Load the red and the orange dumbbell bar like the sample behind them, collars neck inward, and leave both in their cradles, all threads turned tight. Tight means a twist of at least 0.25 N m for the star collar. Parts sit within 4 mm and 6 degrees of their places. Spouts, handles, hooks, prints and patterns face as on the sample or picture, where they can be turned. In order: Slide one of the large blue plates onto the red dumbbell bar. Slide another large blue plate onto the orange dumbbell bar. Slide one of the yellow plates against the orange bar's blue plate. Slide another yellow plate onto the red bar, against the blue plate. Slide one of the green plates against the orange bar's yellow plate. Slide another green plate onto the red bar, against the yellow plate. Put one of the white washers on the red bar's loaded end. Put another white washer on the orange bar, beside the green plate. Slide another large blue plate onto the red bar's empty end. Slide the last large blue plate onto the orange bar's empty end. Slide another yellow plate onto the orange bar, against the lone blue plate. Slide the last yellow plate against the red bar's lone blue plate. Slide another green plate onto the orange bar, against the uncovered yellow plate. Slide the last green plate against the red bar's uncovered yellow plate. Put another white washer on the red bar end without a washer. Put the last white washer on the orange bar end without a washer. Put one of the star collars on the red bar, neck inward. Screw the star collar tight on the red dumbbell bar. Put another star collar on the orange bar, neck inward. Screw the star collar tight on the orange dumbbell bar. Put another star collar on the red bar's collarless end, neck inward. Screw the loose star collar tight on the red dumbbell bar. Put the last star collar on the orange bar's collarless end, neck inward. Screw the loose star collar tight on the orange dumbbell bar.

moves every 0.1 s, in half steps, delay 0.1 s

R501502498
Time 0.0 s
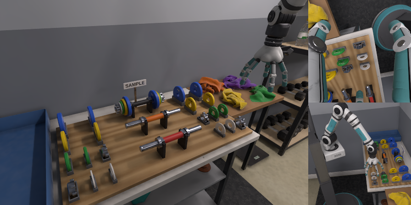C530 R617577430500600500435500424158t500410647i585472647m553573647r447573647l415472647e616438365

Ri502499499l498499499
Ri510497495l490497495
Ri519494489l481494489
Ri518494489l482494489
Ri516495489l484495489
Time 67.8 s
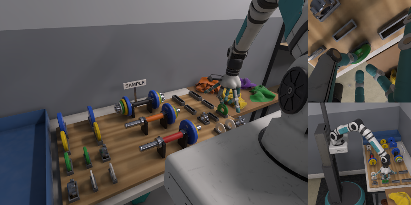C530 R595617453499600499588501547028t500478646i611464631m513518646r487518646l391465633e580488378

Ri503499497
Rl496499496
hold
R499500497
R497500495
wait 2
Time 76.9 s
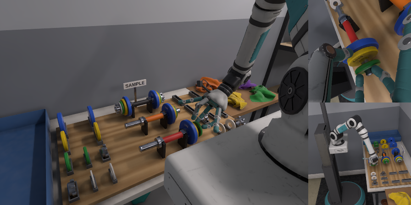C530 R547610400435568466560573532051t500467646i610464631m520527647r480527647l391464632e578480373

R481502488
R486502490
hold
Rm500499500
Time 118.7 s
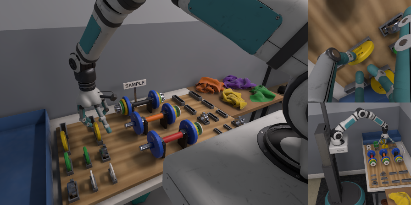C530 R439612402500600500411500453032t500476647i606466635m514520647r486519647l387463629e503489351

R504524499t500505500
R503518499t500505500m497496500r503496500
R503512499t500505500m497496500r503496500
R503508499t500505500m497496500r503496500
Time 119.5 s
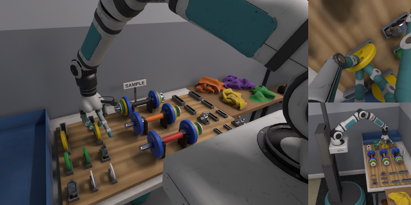C530 R439618402500600500411500453013t500485648i613464629m508512647r492512648l387463629e502493352

Rt500515491i498500501m494491493r506491493l503501503
Rt500527482i496501504m488484485r512483485l506502505
Rt500532475i494502505m485478480r516477480
Ri494502505l506502505
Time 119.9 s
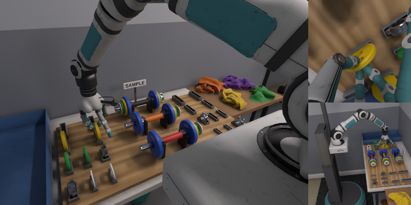C530 R439618402500600500411500453009t500487646i610464631m506510646r494510646l391465632e502493352

Rt500530477i494502505m487478482r514478481l506502505
Ri494502505l506502505
Ri494502504r513477481l506502504
R503494499i494502504l506502504
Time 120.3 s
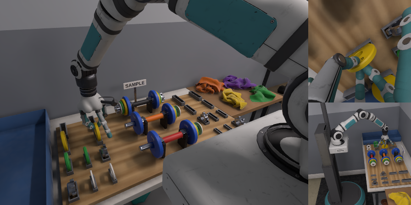C530 R439618402500600500411500453008t500488646i603466637m506510645r494510646l397467638e502493352

R503484499i495502504l507502504
R504470499i493502504m488478482l507502504
R516464501i495502503l507502504
R534462500i499500500l506502503
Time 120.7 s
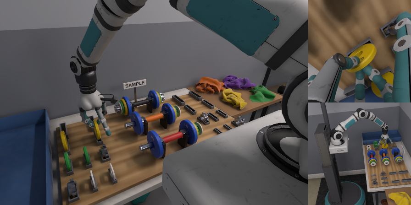C530 R440614402500600500411500453008t500488646i596469642m506510645r494510646l405469642e502491352

R563472501i498501501l505501502
R588488500
R598498501
R592500501
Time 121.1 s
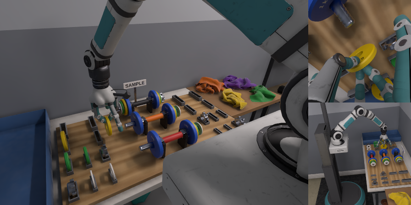C530 R455610402500600500411500454008t500487646i594470643m506510645r494510646l411471645e510481351

R565504501i498501501m489477482r512476481
R538508499
R515506498
hold
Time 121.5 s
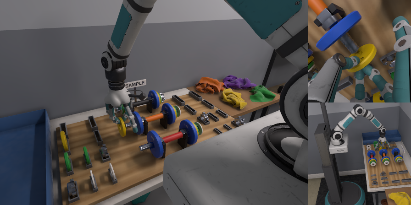C530 R467611402500600500411500453008t500487646i592471644m506510645r494510646l411471645e516476352

hold
Ri498500500
R504498501
R508500502501500498500
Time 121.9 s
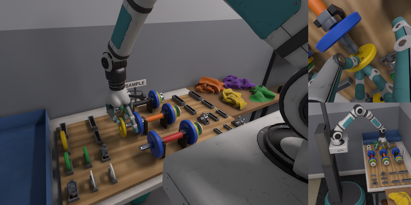C530 R467612402500600500411500453008t500487646i590471645m506510645r494510646l411471645e516476352

R509502505504500495500
R511500505
R511498504i499500501m490477483r511476481
R511498504
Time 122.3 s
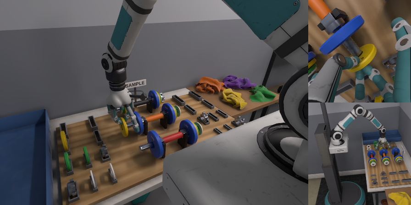C530 R468612403502600502412503454008t500487646i590471644m506510645r494510646l411471645e515477352

R511498504
R513498504
R513498506
R511498505
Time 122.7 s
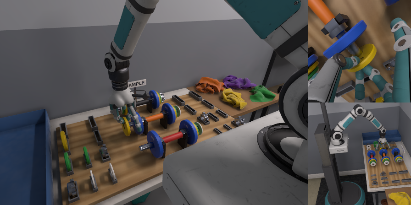C530 R471612404502600502412503453008t500487646i589471645m506510645r494510646l411471645e517476353

R511498505
R510498503m491476483r510475481
hold
hold
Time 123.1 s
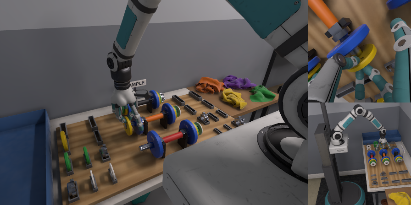C530 R472612405502600502412503454008t500487646i589471645m506510645r494510646l411471645e517476354

hold
R501502498t500517490m495488493r506487492
Rt500501500m500499500r501500500
R501500498t500499500m500501500r500501500
R501502498m501501500r499501500
Rt500500499
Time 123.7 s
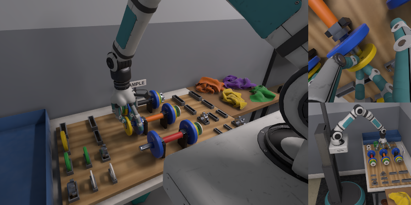C530 R472612405502600502412503453011t500485647i589471645m507511646r493511647l411471645e517476353

Rt500500499m501501499r499500499
Rt500496499i502500499m503504499r497504499l498500499
R503500499501500498500t500491499i512496493m505507500r493508500l489497494
R501500498506500487500t500486499i516495491m507509501r491511500l484495491
